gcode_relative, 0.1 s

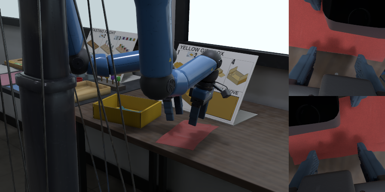R 414 -142 71, -4 17 -98, 97 24 0, 72. L 391 -56 72, 4 -17 -98, -97 -23 0, 72. Base. Camera -687 -894 553, 70 65 -29, 68 -73 1

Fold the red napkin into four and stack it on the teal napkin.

T1 G91 G1 X1.2 Y0.7 Z-10.0 A0.8 B0.2 C0.0 S76.1
T2 G91 G1 X1.7 Y-2.6 Z-9.9 A-0.7 B-0.1 C0.0 S74.2
